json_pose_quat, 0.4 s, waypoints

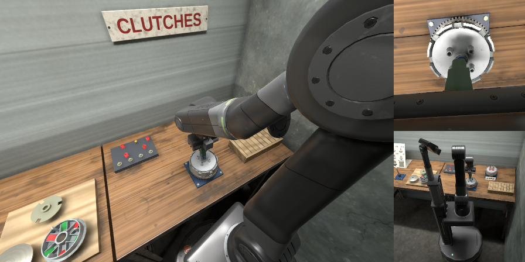R 138 331 974, 0 0 -100, 98 -20 0, 0. Base. Head 50 45. Camera -118 64 1476, 46 54 -71, 77 -64 0
{"arm": {"position": [0.138, 0.331, 0.974], "rotation": [0.001, -0.775, -0.632, -0.002], "gripper": 0.000}, "base": [0.000, 0.000, 0.000], "head": [0.873, 0.784]}

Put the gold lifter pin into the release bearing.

{"arm": {"position": [0.102, 0.402, 0.985], "rotation": [0.001, -0.774, -0.633, -0.002], "gripper": 0.025}}
